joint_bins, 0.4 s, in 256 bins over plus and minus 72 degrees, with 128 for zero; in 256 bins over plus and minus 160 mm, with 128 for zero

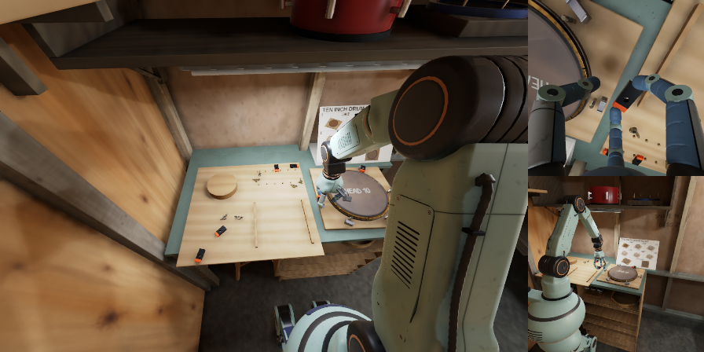R joints 6 24 114 -10 38 -77, 414 -80 98, -6 -12 -99, 19 97 -13, 49, tips 0 -32 147, 29 16 147, -29 16 146. Torso joints 281. Base. Head -5 50. Camera 49 203 707, 64 -6 -77, -9 -100 0

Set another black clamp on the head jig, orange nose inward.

148 126 139 121 121 145 63 128 128 128 127 128 128 129 128 128 128 128 128 128 128 128
